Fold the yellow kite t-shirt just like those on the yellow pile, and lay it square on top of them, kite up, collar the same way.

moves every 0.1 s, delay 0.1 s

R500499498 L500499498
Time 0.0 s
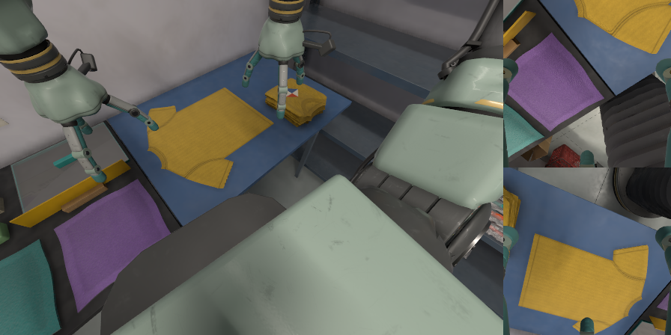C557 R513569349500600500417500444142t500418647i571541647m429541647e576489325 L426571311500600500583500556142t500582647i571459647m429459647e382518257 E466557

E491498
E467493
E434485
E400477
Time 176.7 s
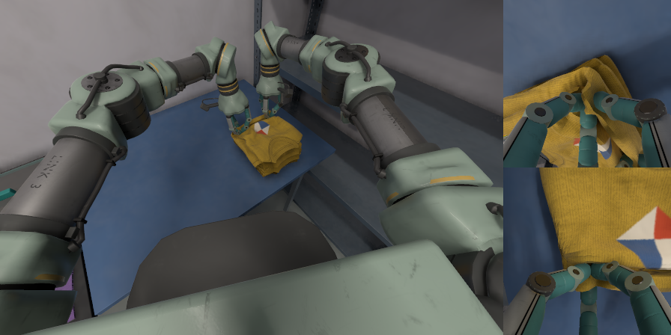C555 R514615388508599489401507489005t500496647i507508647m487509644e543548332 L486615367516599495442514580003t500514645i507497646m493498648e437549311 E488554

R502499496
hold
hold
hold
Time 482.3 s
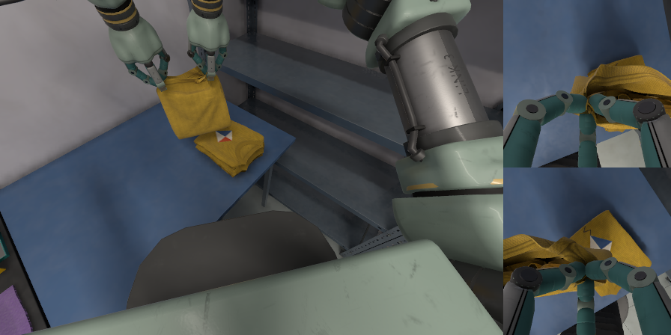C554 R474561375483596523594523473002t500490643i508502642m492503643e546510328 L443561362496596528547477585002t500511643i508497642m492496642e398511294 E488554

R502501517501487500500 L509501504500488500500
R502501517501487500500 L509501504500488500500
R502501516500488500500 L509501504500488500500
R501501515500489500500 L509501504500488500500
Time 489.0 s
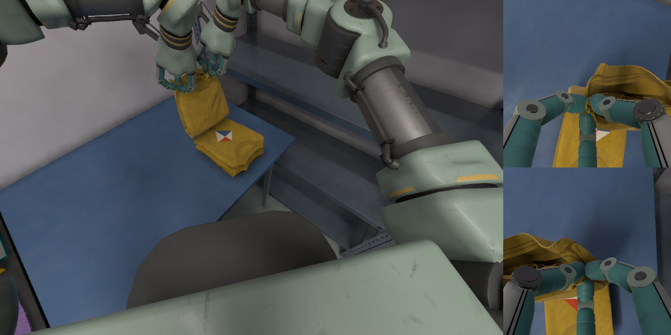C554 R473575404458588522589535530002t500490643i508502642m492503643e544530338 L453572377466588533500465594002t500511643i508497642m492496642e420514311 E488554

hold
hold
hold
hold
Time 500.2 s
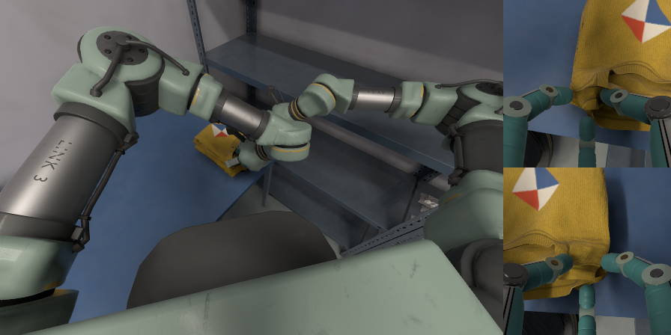C554 R511612369444578529581544538035t500475646i522513647m478513647e606556323 L491612340453578541504456590034t500525647i522487646m479488647e456535317 E488554

R503488496496501493500 L502488495495500493500
R503488496495501493500 L502488495495500493500
R504488496495500493500 L502488495496500493500
R503488496496500494500 L502489496496500494500
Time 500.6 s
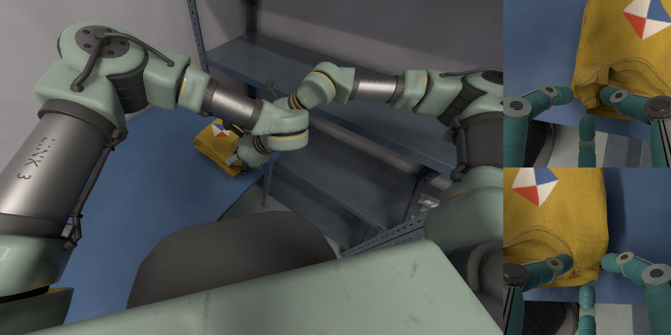C554 R513609368450583525585540535035t500475646i522513647m478513647e605552324 L492609339459583537501460592034t500525647i522487646m479488647e452534317 E488554

R502491497497500495500 L501492497
hold
hold
L500498498500500499500
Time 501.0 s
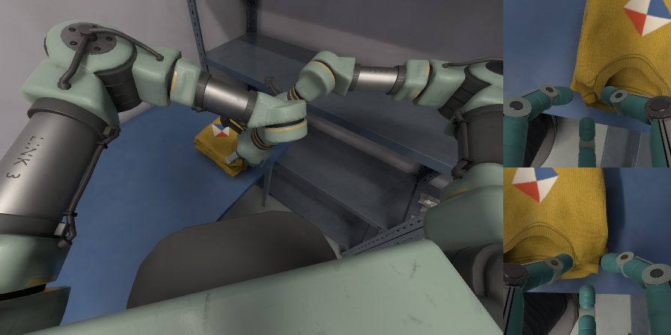C554 R513607368454586522587537534035t500475646i522513647m478513647e603548325 L493607338462586534499463593034t500525647i522487646m479488647e449533317 E488554

hold
hold
L499499499
hold
hold
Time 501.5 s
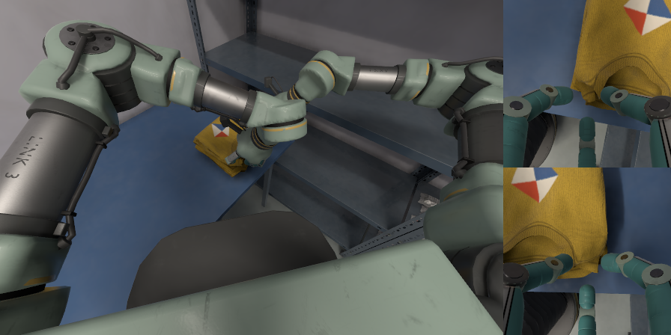C554 R513606368455586522587537534035t500475646i522513647m478513647e603548325 L493607338463586534499463593034t500525647i522487646m479488647e448533317 E488554

L499500499
hold
hold
L499499499
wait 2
R499496499 L497494498
R499493499 L495490497499501499500
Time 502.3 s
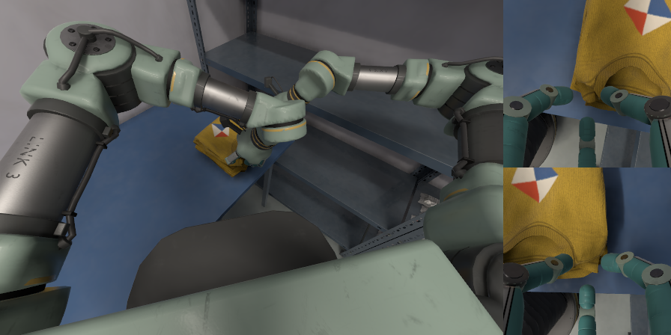C554 R513607368455586522587537534035t500475646i522513647m478513647e603548325 L493607338463586534499463593034t500525647i522487646m479488647e448534317 E488554

R498489499500501499500 L493486495498501498500
R498487499 L492484494497502498500
R497486499500501499500 L491483494497502498500
R497485500500501499500 L491481494497502498500
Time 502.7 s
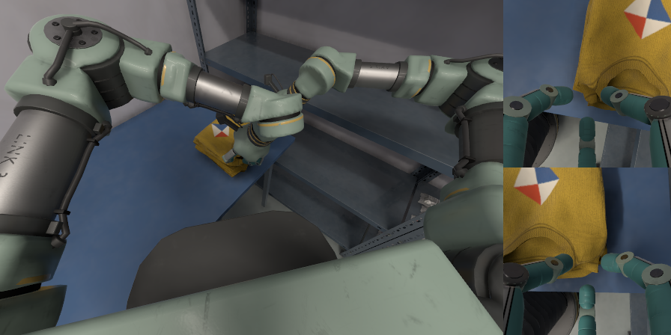C554 R513604368455587522587536533035t500475646i522513647m478513647e603547325 L491604337464587533500465594034t500525647i522487646m479488647e445531317 E488554

R497484500500501499500 L490480493497502498500
R498483500500502499500 L489479493496503498500
R497482500500502498500 L488478492496503497500
R496481500 L486478492496503497500
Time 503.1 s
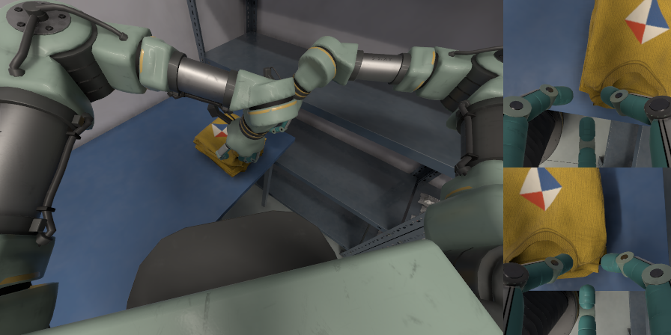C554 R513600368456587523588536532035t500475646i522513647m478513647e602544326 L489598335467589531501468595034t500525647i522487646m479488647e440527316 E488554

R495481500500501498500 L485479491496503497500
R495480501500501498500t500498500i502501499m498501499 L483480490496503497500t500502500i502499501m498499500
R495480502500502498500 L482480490496503497500
R495480502t500496500i503502500m497502500 L481481489496503497500t500504500i503498500m497498500
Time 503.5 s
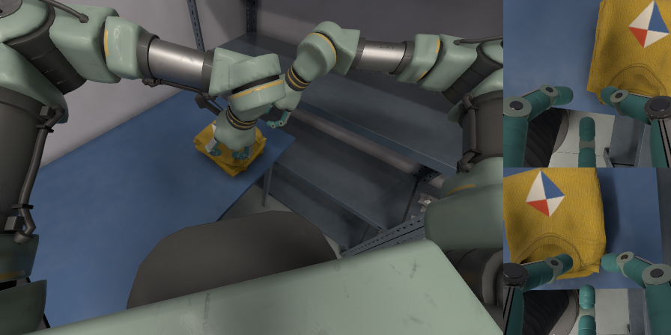C554 R512594369459588523589534530035t500474646i522513647m478513647e600540327 L484592333471592527503472596034t500525647i522487646m478488647e433524314 E488554

R493480502500502499500i503502500m497502500 L479482489495503497500i503498500m497498500
R493481502500502498500t500496500i504502500m496502500 L478483489495503497500t500503500e469497491
R492481503t500497500 L476484488495503497500t500504500i503498500m496498500e468498490
R491481503500502498500t500496500i504502500m496502500 L476486488496503497500i503499500e468498489
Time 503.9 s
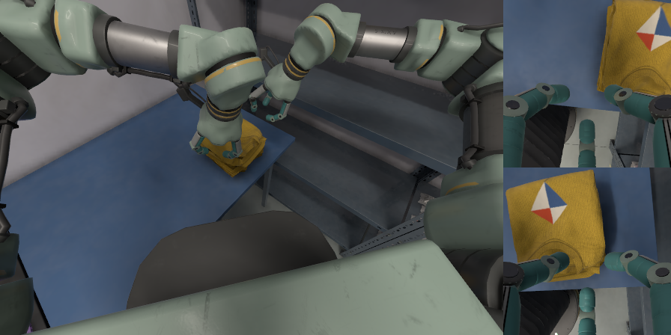C554 R511589370460589524590533529042t500471646i525515646m475515646e598536328 L479587330475594524506476597041t500529647i525485647m475486647e424521311 E488554

R490482504t500496500i504502500m496502500 L475487487496503497500t500505500i504498500m496498500e468499488
R490481504500502498500t500496500i504502500m496502500 L475488488496503497500t500503500
R490482504t500496500i504502500m496502500 L474489487495503497500t500505500i505497500m496497500
R489482504500501498500t500496500i504502500m496502500 L474490488495503497500t500503500i503498500m497498500
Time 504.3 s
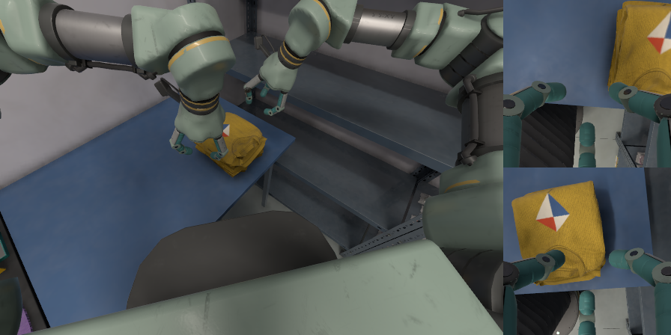C554 R511582374463589525592531524054t500465647i530517646m470517646e596531328 L473581329480596521511481598051t500534647i529483647m471483647e416519311 E488554

R489483504500502498500t500496500i504502500m496502500 L474491487496503497500t500505500i505497500m495497500
R489484503t500496500i503502500m497502500 L475491488496503497500t500503500i503498500m497498500
R490485504500502498500t500496500i503502500m496502500 L475492488496503497500t500505500i504497500m495497500
R490485504t500496500i503502500m496502500 L476492489496503498500t500503500i503498500m497498500
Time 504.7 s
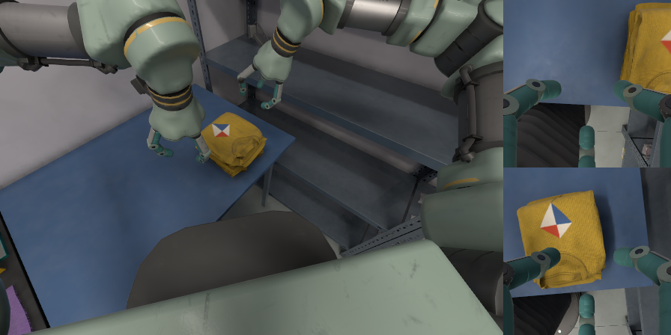C554 R508577375466590526593529523063t500460647i534520646m466520646e592527330 L465578325484597517514486598062t500539647i534480647m466480647e406519306 E488554

R490486504t500496500i504503500m496503500 L477493489496502498500t500505500i505498500m495497500
R491487503500501499500t500496500i504502500m497502500 L479494489497502498500t500503500i503499500m497498500
R492488503t500496500i504503500m496502500 L480494490497502498500t500505500i505497500m495498500
R492488503500501499500t500496500i504502500m497502500 L481495491497502498500i503498500m497499500
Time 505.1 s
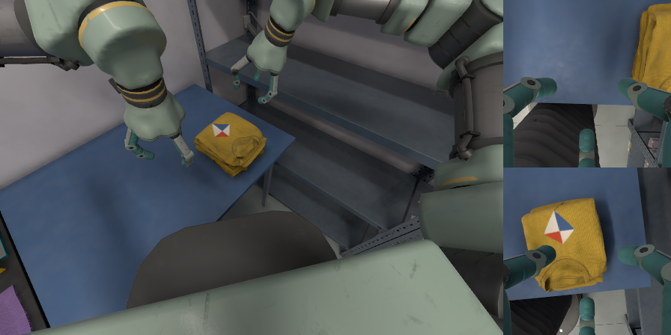C554 R502569371467591526593528523073t500455646i538522646m462522646e585521326 L456572316486598512515490598072t500544647i538478647m462478647e396515294 E488554

R493490503500501499500t500495500i504503500m496503500 L483495492497502498500t500505500i505497500m495497500
R494491502500501499500i503502500 L485496492
R496494501t500498500 L490497494499501499500
hold
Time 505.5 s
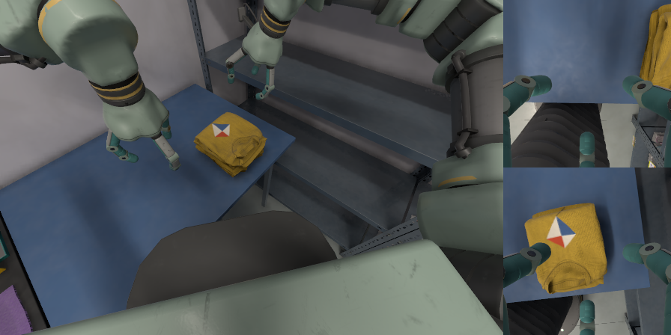C554 R500566373468591526594527522083t500450646i543525646m458525646e582518327 L450571313489599510517492598083t500549647i543475647m457475647e389515289 E488554

Rm499500500
R500498499
hold
hold
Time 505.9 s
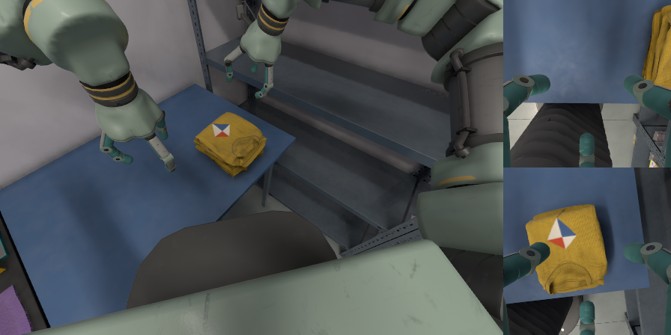C554 R500565373468591526594526521085t500450646i543525646m457525646e581518327 L449571312489599510517492598084t500550647i544475647m456475647e388516288 E488554

hold
hold
L501498499
hold
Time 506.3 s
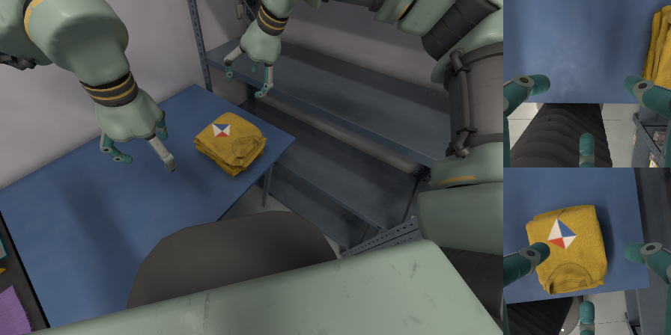C554 R499565373468591526594527521085t500450646i543525646m457525646e581518327 L449571312489599509517493598085t500550647i544475647m456475647e388516288 E488554

hold
hold
hold
hold
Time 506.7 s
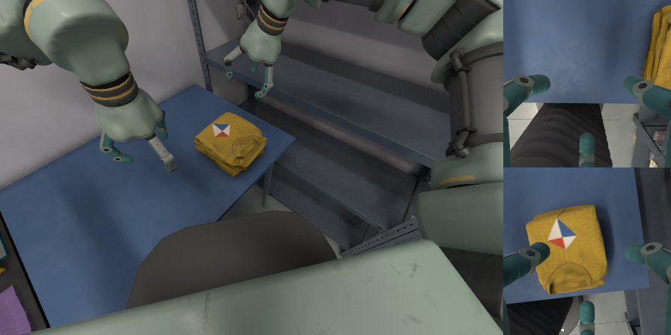C554 R499565373468591526594527521085t500450646i543525646m457525646e581518327 L449571312489599509517493598085t500550647i544475647m456475647e388516288 E488554

done
